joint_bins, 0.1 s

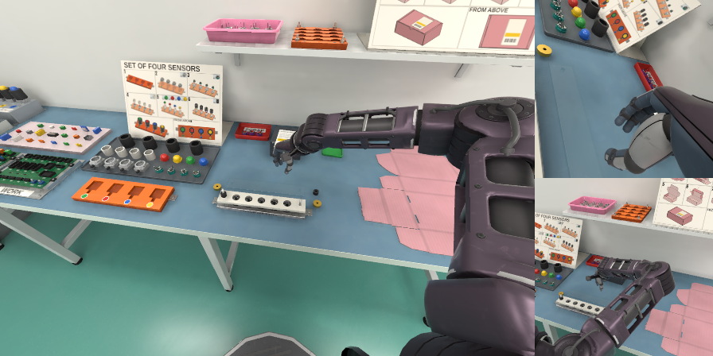R joints 106 47 -121 100 71 -39 47, 569 -159 97, 0 2 -100, 95 32 1, 28, tips 13 19 104, 20 60 105, 6 60 105, -9 34 55, -18 33 50. Torso joints 601. Base. Head -12 46. Camera 130 -19 523, 68 -14 -72, -21 -98 0

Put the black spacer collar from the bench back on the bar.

128 141 126 130 134 131 108 89 128 128 128 128 128 128 128 128 128 128 128 128 128 128 128 128 128 128 128 128 128
